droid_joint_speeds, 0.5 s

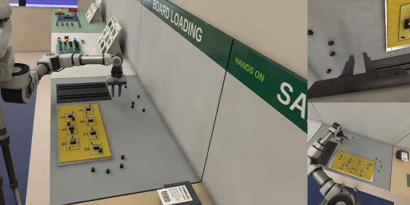R joints -70 90 85 88 90 95 73, 745 249 922, 0 0 -100, -100 3 0, 27. Torso joints 630. Base. Camera 410 -1251 1729, 32 82 -48, 95 -32 9

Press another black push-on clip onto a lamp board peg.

[0.24, 0.02, 0.05, -0.96, 0.04, -0.06, 0.72, 0.75, 0.000, 0.000, 0.000, 0.000]
